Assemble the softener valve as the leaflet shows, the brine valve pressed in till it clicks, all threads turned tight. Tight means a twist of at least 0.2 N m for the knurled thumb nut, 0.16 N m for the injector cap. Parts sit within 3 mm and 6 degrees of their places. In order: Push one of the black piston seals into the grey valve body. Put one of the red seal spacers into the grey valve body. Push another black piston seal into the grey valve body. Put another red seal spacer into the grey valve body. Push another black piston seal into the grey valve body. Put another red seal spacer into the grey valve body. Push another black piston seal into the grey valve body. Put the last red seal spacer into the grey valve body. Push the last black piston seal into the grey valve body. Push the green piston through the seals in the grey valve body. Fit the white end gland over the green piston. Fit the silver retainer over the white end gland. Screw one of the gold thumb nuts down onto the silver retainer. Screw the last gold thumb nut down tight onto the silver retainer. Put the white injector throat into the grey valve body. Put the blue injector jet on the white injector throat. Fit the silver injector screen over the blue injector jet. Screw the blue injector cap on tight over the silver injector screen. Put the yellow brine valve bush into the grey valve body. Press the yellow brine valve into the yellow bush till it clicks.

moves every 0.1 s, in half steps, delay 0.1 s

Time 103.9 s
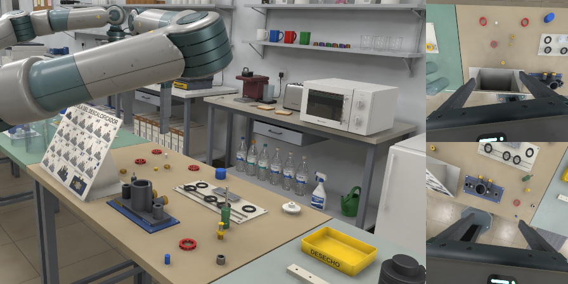C515 R455565512500600500579500439128e491504435 L408560636500600500579500439128e325506620

Re508470505 Le499476509
Re507468507 Le500476507
Re507470507 Le500478507
Re506472506 Le501480506
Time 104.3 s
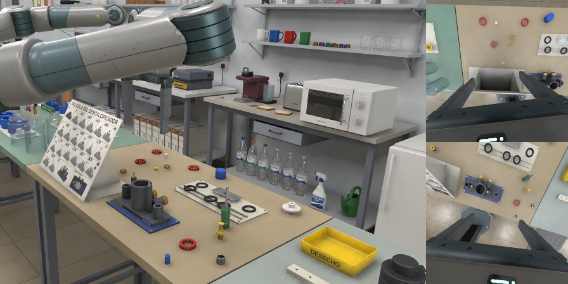C515 R455565512500600500579500439128e492499435 L408560636500600500579500439128e324501622

Re506476506 L496498499e502482504
Re504480508 Le503484502
R497496501e504484508 L497496498e503488502
Re503486507 Le506490502
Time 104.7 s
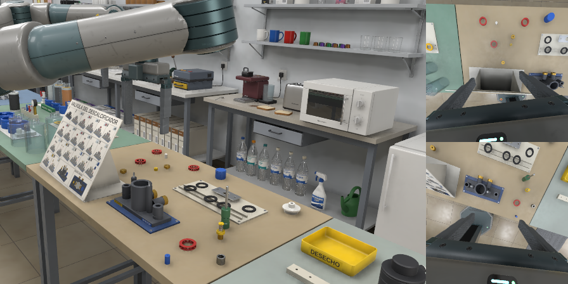C515 R455565512500600500579500439128e493495436 L408560636500600500579500439128e323497623

hold
R497496498
hold
hold
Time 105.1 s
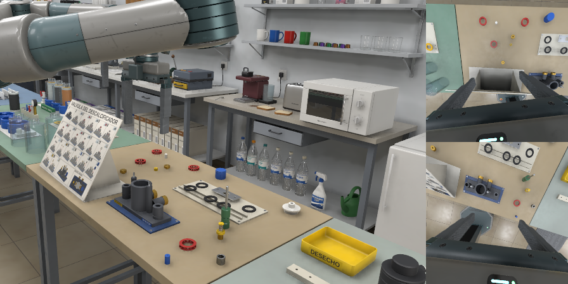C515 R455565512500600500579500439128e493493436 L408561636500600500579500439128e323496623

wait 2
B503499498
B510495494
B521490488
B531484482
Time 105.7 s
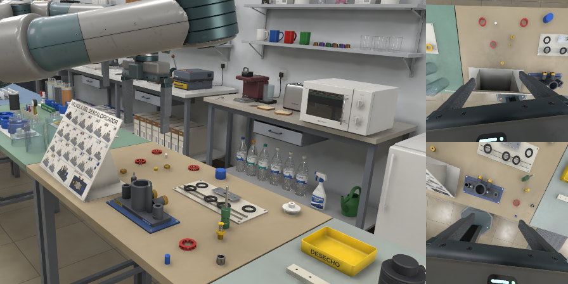C515 R456565511500600500579500438128e494493435 L409560636500600500579500438128e326496624

B540480477
B545477474
R502500497 B548476472
B548476471
